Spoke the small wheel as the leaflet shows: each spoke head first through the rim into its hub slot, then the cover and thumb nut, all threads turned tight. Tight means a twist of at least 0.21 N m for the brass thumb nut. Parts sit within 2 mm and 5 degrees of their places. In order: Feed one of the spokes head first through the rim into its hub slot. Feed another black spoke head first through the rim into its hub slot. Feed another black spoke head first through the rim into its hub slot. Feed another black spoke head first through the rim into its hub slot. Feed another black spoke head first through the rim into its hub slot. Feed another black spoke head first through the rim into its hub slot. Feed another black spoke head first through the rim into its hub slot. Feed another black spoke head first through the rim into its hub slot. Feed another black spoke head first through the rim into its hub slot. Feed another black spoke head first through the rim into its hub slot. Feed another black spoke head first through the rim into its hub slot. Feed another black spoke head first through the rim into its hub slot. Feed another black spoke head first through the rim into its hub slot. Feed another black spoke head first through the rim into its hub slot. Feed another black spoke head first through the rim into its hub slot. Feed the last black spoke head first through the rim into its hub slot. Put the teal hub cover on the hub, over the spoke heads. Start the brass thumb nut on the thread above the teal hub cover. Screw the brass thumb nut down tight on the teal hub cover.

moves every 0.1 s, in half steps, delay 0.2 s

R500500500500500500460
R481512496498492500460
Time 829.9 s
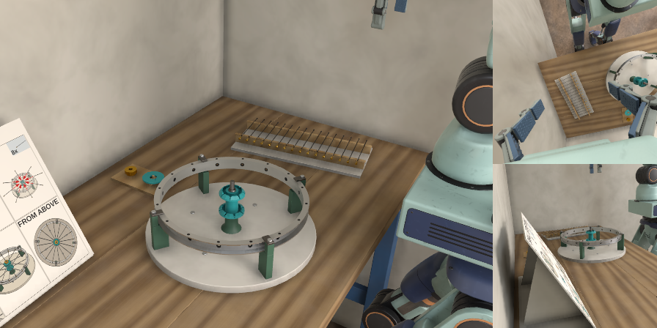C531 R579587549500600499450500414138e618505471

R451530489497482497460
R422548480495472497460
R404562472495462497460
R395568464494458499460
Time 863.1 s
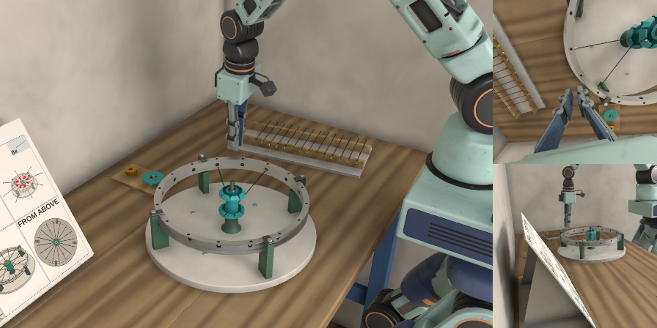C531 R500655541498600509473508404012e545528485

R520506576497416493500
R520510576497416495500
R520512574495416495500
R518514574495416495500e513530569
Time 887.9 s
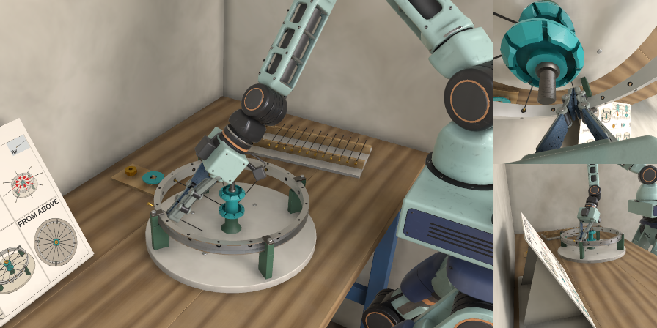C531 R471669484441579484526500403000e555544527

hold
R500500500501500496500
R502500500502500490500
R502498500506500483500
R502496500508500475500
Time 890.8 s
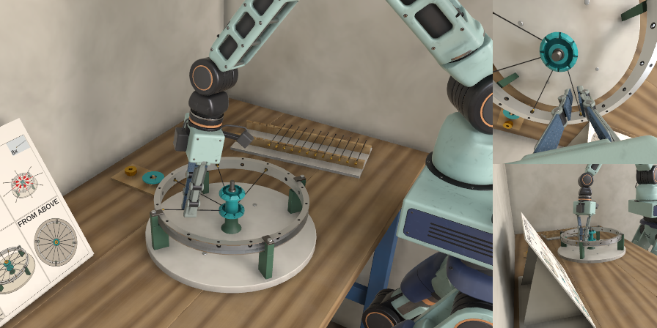C531 R477665486484599495526500403016e542530468

R504478509
R514462530502492498500
R525450563505482497500
R535452596505474495500
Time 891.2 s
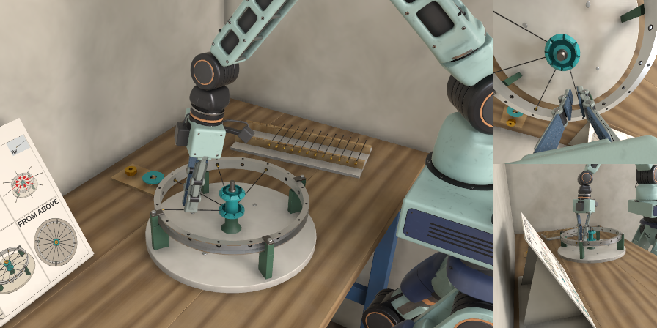C531 R479661489484599496528500404012e544527469

R546462615506468493500
R552474621506464493500
R559482620506464493500
R560490622505464495500
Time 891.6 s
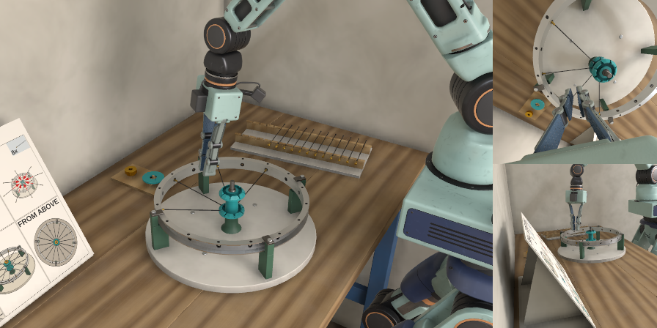C531 R487653509488599497546502411012e549523478

R562500623505462495500e509508558
R562510623506462493500
R560516622506462493500
R560524622506464493500
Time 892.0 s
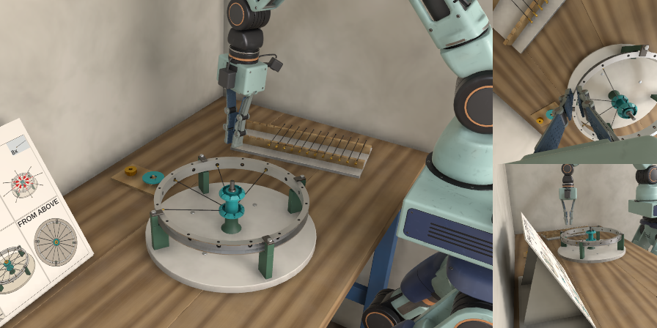C531 R500651536493600497569503428012e553523492

R557530618505464495500
R553538609503466495500
R551546600503470495500
R538550574503478497500
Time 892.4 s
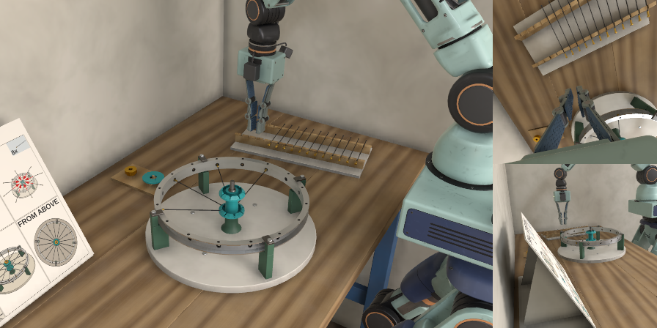C531 R513657562498600498587501450012e554529508

R520544539502488498500e491530529
R506528512
R500512500
R500502500
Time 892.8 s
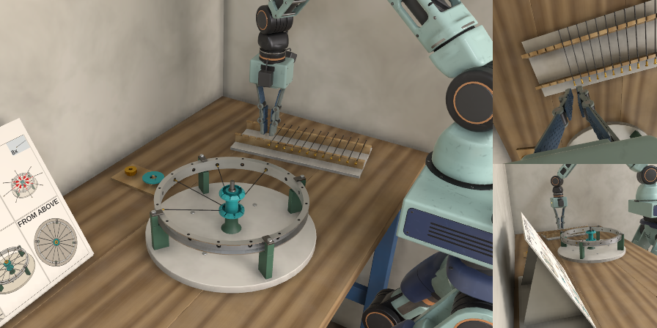C531 R520667576501600499593499463012e553539521

hold
hold
R500518500
R500534500
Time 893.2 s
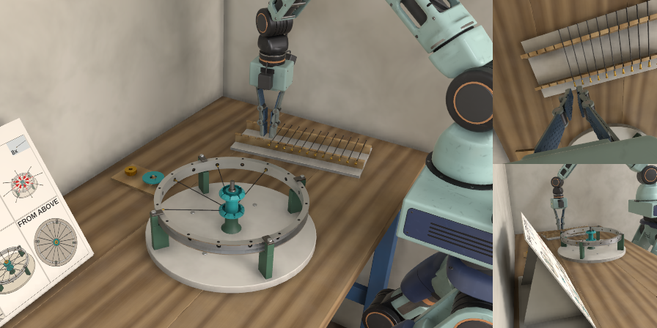C531 R520667576501600499593499463012e553539521

R500536500
R500524500
R502520500
R502516500
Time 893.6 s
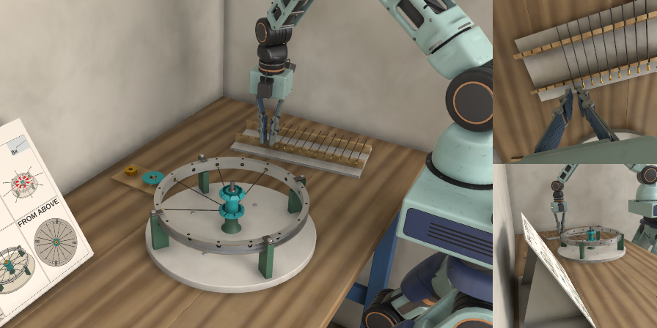C531 R520674576501600499593499463012e552543523

R500510498
R500502498
hold
hold
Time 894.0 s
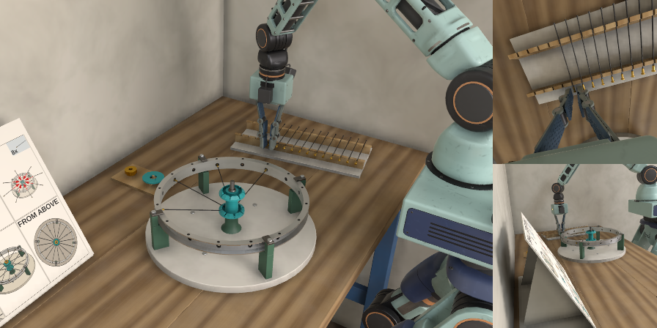C531 R520676576501600499593499463012e551544524

R500500500500500500488
hold
hold
hold
hold
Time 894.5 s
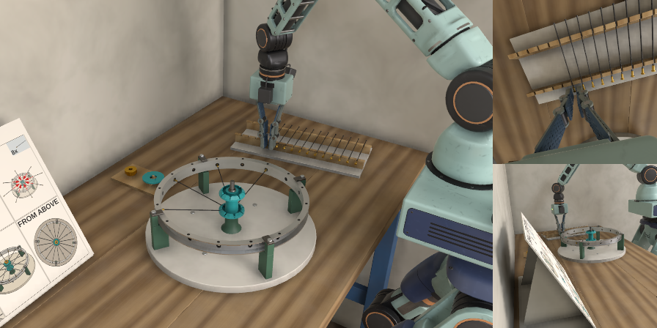C531 R520676576501600499593499463006e551544524

hold
hold
hold
R500494500
R500484498
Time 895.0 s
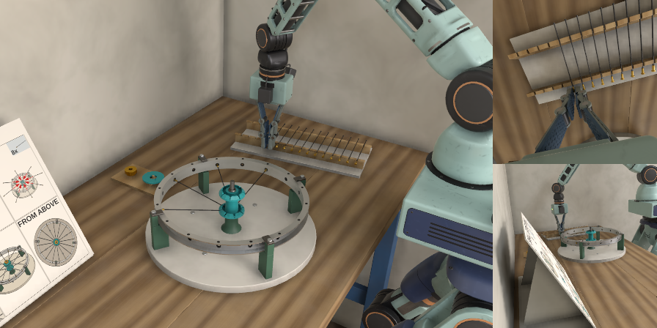C531 R520676576501600499593499463005e551544524

R495464487
R484450470498500502500
R468440441495500503500
R458440416493502503500
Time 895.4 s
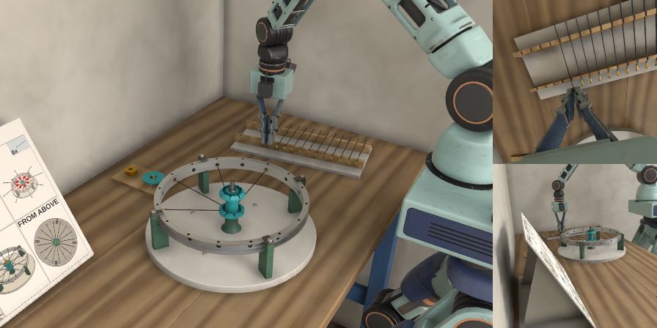C531 R519671574500600499593499463005e552541522

R453446401493502503500e498458436
R450452394491502502500
R447458391491502502500
R447464390491502502500
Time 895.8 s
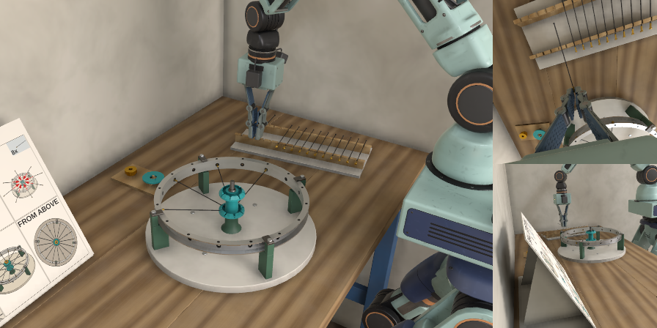C531 R509657552497600495592500461005e554529507

R450470388491504502500
R450474388491504504500
R450478386493502505500
R452482386493502503500
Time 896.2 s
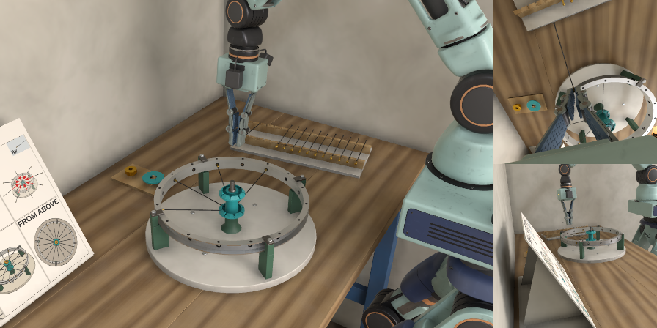C531 R497650527495599489591500459005e555523496

R453484383493502503500e492492453
R453488383493502503500e490494453
R452488385493502503500e491498457
R451488384495502505500
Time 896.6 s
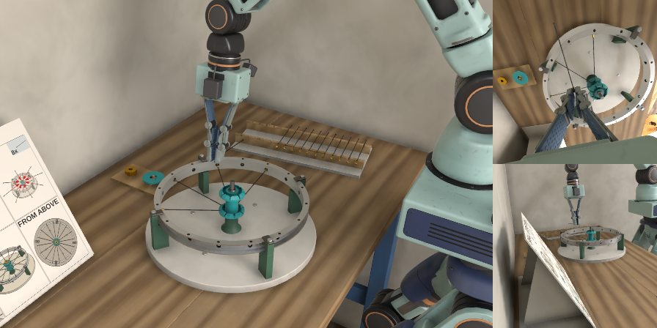C531 R487647501493599485591500458005e554521485

R452490385495502503500
R453488383495502503500
R453488383493504503500
R455490381493504503500
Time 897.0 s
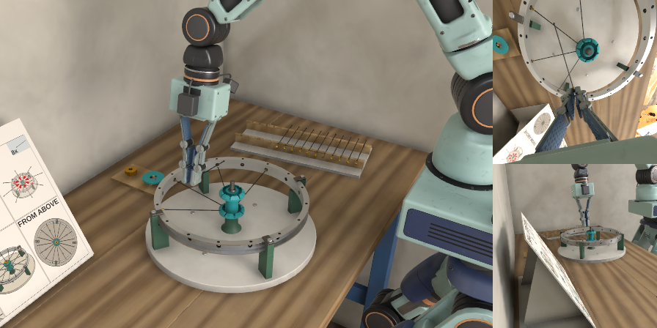C531 R476644476491598482590500456005e551522476

R457492383495502505500
R457494382495504505500e482514453
R460500380493506505500e479520450
R462510387491506504500e477524456
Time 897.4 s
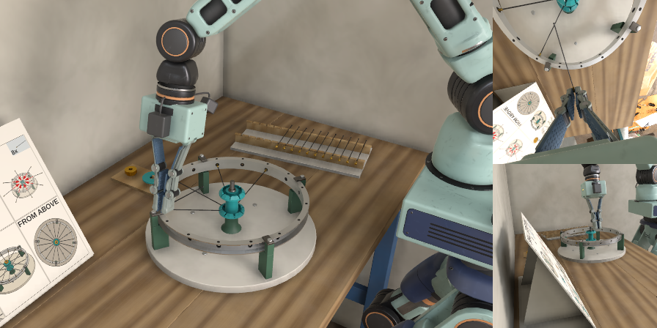C531 R467642449488597479588501453005e547525466

R472522407491506504500
R484534437493504503500
R495534468495502503500
R501526494
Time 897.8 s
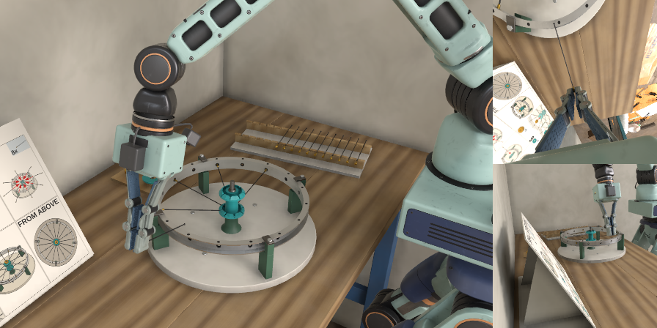C531 R460647429486596475587500450005e542530458

R503512505
hold
hold
hold
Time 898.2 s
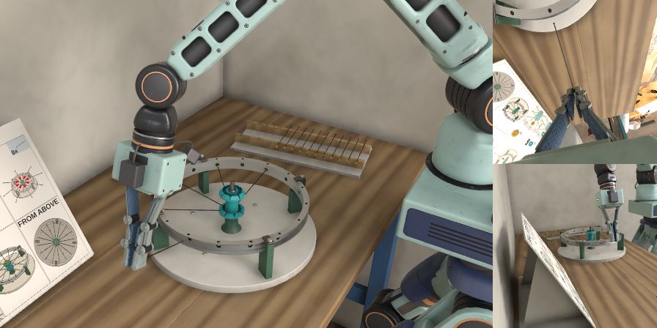C531 R461650428485595474586500450005e541532459

R505502507
R509504512
R513506515
R511506517
R509506516
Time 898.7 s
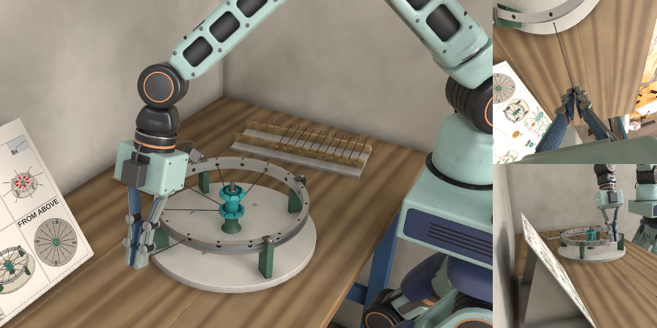C531 R462651430485595474586500450005e541531460

R507504514
R505502507
hold
hold
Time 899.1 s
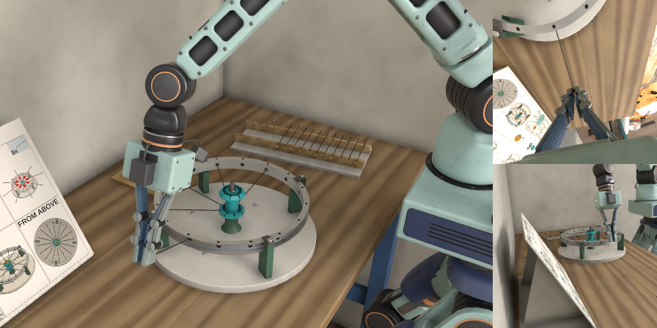C531 R464652433485595474586500450005e542530461

hold
R512500519493500503500
R524500540486500507500
R531504560481500512500
